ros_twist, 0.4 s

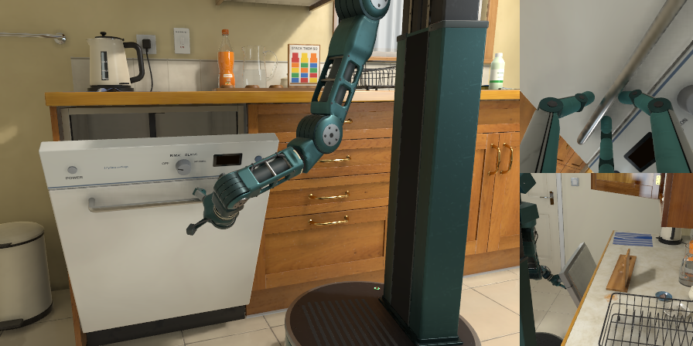R 459 -74 619, 20 -98 0, 0 0 100, 42, tips 0 -29 153, 26 15 152, -26 15 152. Base. Camera 440 983 890, -10 -98 -19, -99 11 -1

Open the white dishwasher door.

twist: {linear: {x: -0.007, y: 0.100, z: 0.034}, angular: {x: -0.01, y: 0.05, z: 0.14}}
gripper: {position: 0.043}
thumb: {thumb_x: 0.000, thumb_y: 0.000, thumb_z: 0.000}
index: {index_x: 0.000, index_y: 0.000, index_z: 0.000}
middle: {middle_x: 0.000, middle_y: 0.000, middle_z: 0.000}
cmd_vel: {linear: {x: 0.000, y: 0.000}, angular: {z: 0.000}}
